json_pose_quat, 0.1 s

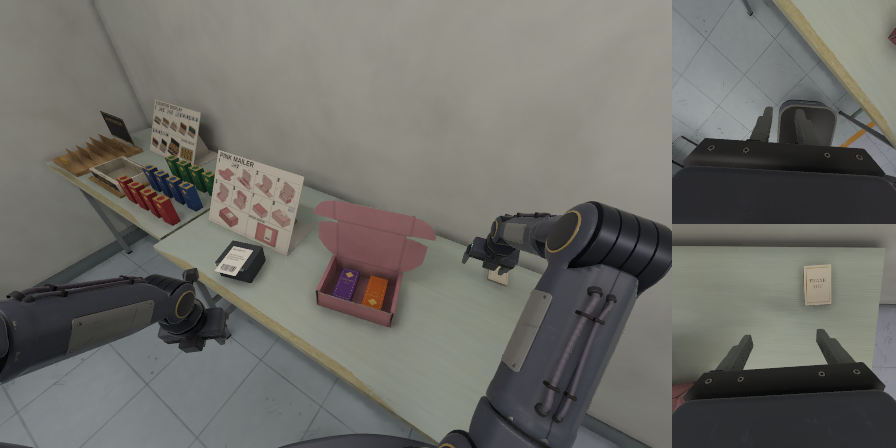R 535 -524 120, 30 -20 -93, -55 -83 0, 92. L 375 229 163, 17 0 -98, -1 -100 0, 32. Base. Camera 57 -11 758, 75 -10 -66, -13 -99 0
{"right": {"position": [0.535, -0.524, 0.120], "rotation": [0.053, 0.940, -0.285, 0.178], "gripper": 0.092}, "left": {"position": [0.375, 0.229, 0.163], "rotation": [0.002, 0.996, -0.003, 0.088], "gripper": 0.032}, "base": [0.000, 0.000, 0.000]}

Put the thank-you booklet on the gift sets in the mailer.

{"right": {"position": [0.554, -0.591, 0.107], "rotation": [0.065, 0.931, -0.299, 0.200]}, "left": {"position": [0.375, 0.228, 0.164]}}
